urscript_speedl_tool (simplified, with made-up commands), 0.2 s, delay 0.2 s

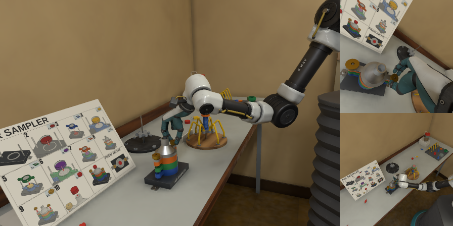R -10 346 849, 0 100 0, -75 0 66, 25, tips 21 30 123, 23 70 125, 6 69 125, -10 40 64, -21 39 58. Base. Camera 461, -2 28 96, 100 7 0

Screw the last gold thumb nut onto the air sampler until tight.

speedl(in_tool([0.005, 0.005, 0.005, 0.00, 0.00, -0.65]), a=5)
rq_move(167)
set_thumb([0.015, 0.042, 0.002])
set_index([0.000, 0.000, 0.000])
set_middle([0.000, 0.000, 0.000])
set_ring([0.000, 0.000, 0.000])
set_little([0.000, 0.000, 0.000])
set_base([0.000, 0.000, 0.00])
